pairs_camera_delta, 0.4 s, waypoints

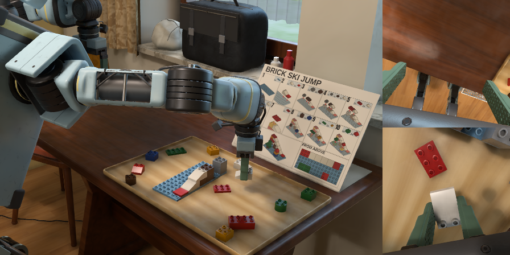R 149 127 1355, -1 92 39, 14 -39 91, 31. L -328 -179 1582, -2 92 39, 80 25 -55, 110. Base. Camera 711, 2 -92 -39

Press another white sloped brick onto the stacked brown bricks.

R: position x=-85 y=-37 z=+22 rotation rx=+0.6 ry=-39.2 rz=-16.8 grip=-30
